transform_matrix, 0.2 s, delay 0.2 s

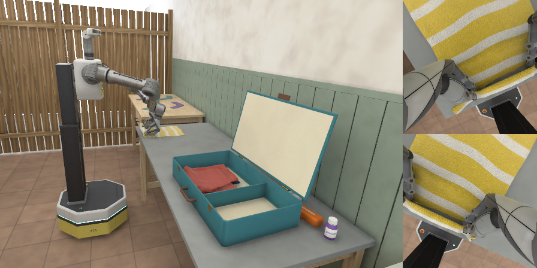R 459 -84 30, -79 15 -59, 59 -4 -80, 0, tips 17 40 136, 26 54 136, 5 54 135, -11 51 132. L 456 91 28, -79 -18 -59, -59 -6 80, 0, tips 16 -38 136, 25 -53 135, 7 -55 136, -11 -51 132. Base. Camera 185 -2140 685, 32 90 -30, 95 -32 5
right matrix: 0.141 0.593 -0.793 0.459 0.989 -0.040 0.146 -0.084 0.054 -0.804 -0.592 0.030; gripper: 0.000; thumb: 0.017 0.040 0.136; index: 0.026 0.054 0.136; middle: 0.005 0.054 0.135; ring: -0.011 0.051 0.132
left matrix: 0.177 -0.591 -0.787 0.456 -0.983 -0.060 -0.176 0.091 0.057 0.805 -0.591 0.028; gripper: 0.000; thumb: 0.016 -0.038 0.136; index: 0.025 -0.053 0.135; middle: 0.007 -0.055 0.136; ring: -0.011 -0.051 0.132
base: 0.000 0.000 0.000

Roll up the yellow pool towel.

right matrix: 0.085 0.774 -0.628 0.462 0.994 -0.019 0.110 -0.084 0.073 -0.633 -0.770 0.030; thumb: 0.024 0.089 0.108; index: 0.018 0.027 0.121; middle: 0.006 0.041 0.127
left matrix: 0.121 -0.772 -0.624 0.458 -0.990 -0.046 -0.135 0.090 0.076 0.634 -0.770 0.028; thumb: 0.024 -0.089 0.107; index: 0.017 -0.028 0.121; middle: 0.006 -0.040 0.128
